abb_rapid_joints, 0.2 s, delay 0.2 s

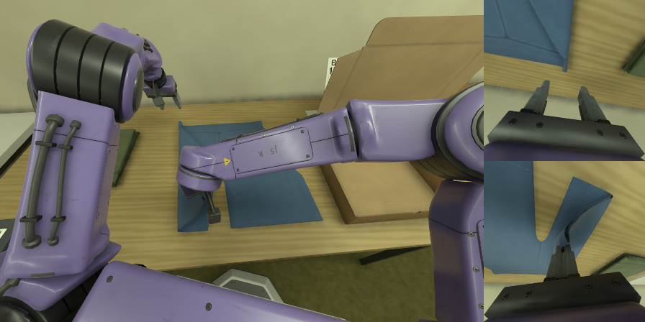R joints 128 -5 74 105 84 61 -132, 350 182 105, 30 29 -91, -71 71 0, 4. L joints 135 -6 -32 76 50 -57 -3, 642 404 144, 33 9 -94, -29 96 0, 56. Torso joints 638. Base. Head 12 52. Camera 124 16 547, 60 13 -79, 21 -98 0
T_ROB_R: MoveAbsJ [127.7,-5.5,73.9,104.8,83.8,61.0,-131.6], vmax, fine, tool0;
T_ROB_R: g_MoveTo 3.7;
T_ROB_L: MoveAbsJ [134.9,-6.2,-31.7,75.7,50.0,-57.4,-2.6], vmax, fine, tool0;
T_ROB_L: g_MoveTo 56.0;
Set_torso [637.7];
Set_base [0.0,0.0,0.0];
Set_head [12.0,52.0];

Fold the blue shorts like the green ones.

T_ROB_R: MoveAbsJ [127.1,-7.2,74.8,103.4,83.8,60.6,-132.6], vmax, fine, tool0;
T_ROB_R: g_MoveTo 3.3;
T_ROB_L: MoveAbsJ [135.4,-5.7,-32.0,76.5,49.8,-57.1,-3.1], vmax, fine, tool0;
Set_base [0.0,0.0,-1.5];
Set_head [11.9,52.0];
